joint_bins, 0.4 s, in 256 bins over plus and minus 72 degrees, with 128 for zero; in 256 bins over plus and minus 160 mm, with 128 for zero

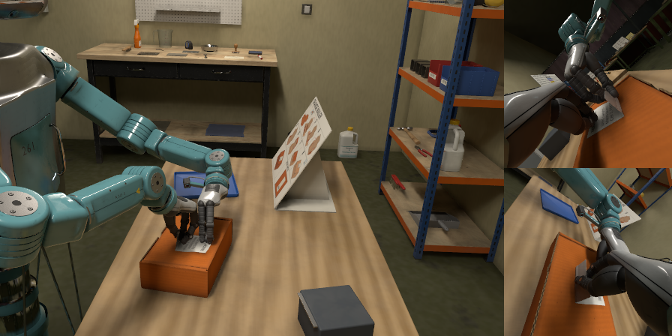R joints 71 40 -84 107 57 -46 19, 477 -64 91, 2 7 -100, 61 79 6, 0, tips 33 52 120, 24 52 124, 5 45 120. L joints 55 10 -50 55 109 -60 -82, 531 -44 84, 0 -54 -84, 0 84 -54, 0, tips 12 -46 122, 22 -49 125, 3 -51 127. Torso joints 318. Base. Camera 637 -997 657, 0 93 -38, 100 2 4

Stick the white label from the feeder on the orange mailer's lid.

130 129 126 130 128 128 131 21 128 97 139 130 152 135 127 144 131 128 128 128 129 128 128 129 0 129 127 128 128 128 128 128 128 128 127 128 128 128
